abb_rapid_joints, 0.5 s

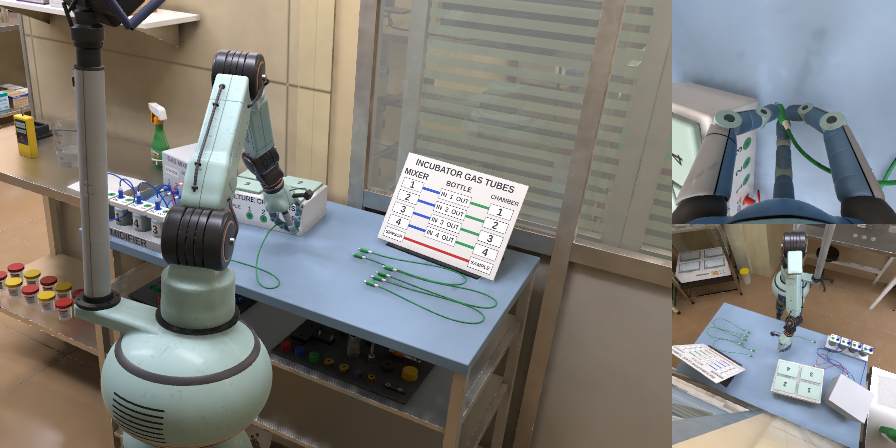R joints -16 37 104 -52 24 -95, 570 91 67, 38 -20 -90, -84 34 -43, 8, tips 0 -15 145, 10 5 145, -10 5 146. Torso joints 314. Base. Camera -1013 -704 897, 84 35 -42, 41 -91 5
MoveAbsJ [-16.3,36.9,103.9,-51.7,23.8,-95.4], vmax, fine, tool0;
g_MoveTo 8.4;
Set_thumb [0.0,-14.6,145.2];
Set_index [9.8,5.0,145.1];
Set_middle [-9.7,4.9,145.8];
Set_torso [313.5];
Set_base [0.0,0.0,0.0];

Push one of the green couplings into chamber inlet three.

MoveAbsJ [-21.9,34.3,111.2,-91.3,25.9,-63.0], vmax, fine, tool0;
g_MoveTo 6.0;
Set_thumb [0.0,0.9,136.7];
Set_index [-14.2,-6.0,128.1];
Set_middle [15.3,-7.1,127.7];
Set_base [0.0,0.1,0.0];
